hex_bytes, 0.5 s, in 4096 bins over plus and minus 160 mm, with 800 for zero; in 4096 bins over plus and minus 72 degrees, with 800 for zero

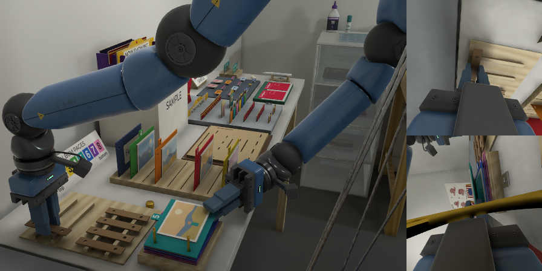R 19 450 641, -74 14 -66, 5 99 15, 13. L -295 474 626, 0 100 0, 33 0 94, 17. Base. Camera 509, 0 42 91, 100 0 0

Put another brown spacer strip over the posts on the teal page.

801801673800800800DD43FF847605800800800FFF800800800
